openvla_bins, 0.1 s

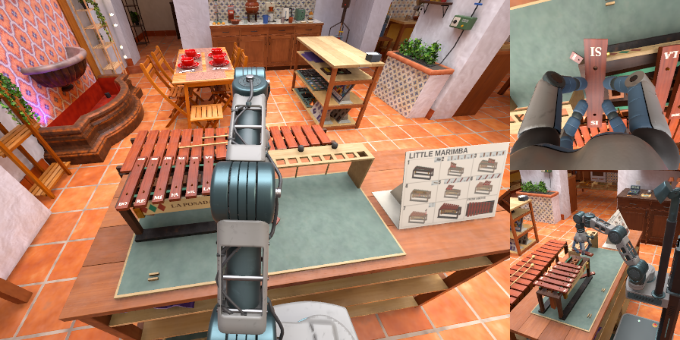R -10 -12 672, 1 73 68, -69 -49 54, 43, tips 0 -31 156, 32 0 157, 0 31 157, -32 0 157. Base. Head -8 43. Camera 723, 0 -73 -68

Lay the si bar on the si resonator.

110 125 131 128 123 122 45 128 128 128 128 128 128 128 128 128 128 128 128 128 128 128 128 128
